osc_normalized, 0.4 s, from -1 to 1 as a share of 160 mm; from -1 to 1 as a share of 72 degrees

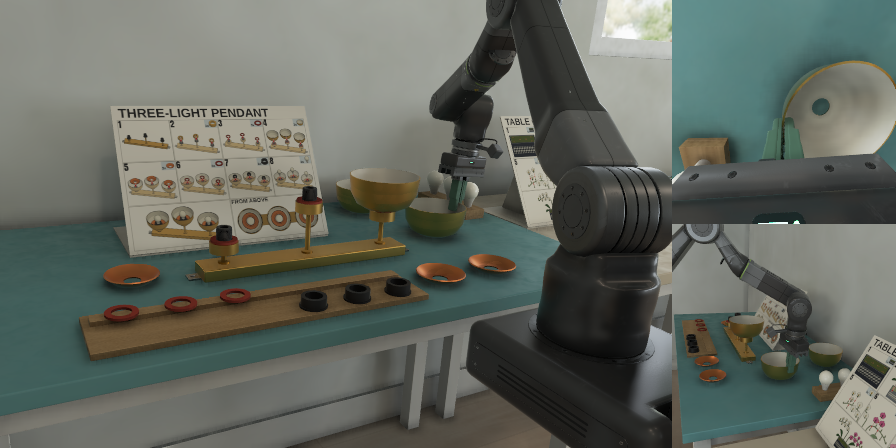R 632 -224 57, -2 12 -99, -17 98 12, 2. Base. Camera -441 705 416, 83 -47 -29, -48 -88 6

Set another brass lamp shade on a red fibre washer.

[-0.006, 0.038, 0.262, 0.001, 0.002, 0.000, 0.95, 0.000, 0.000, 0.000]
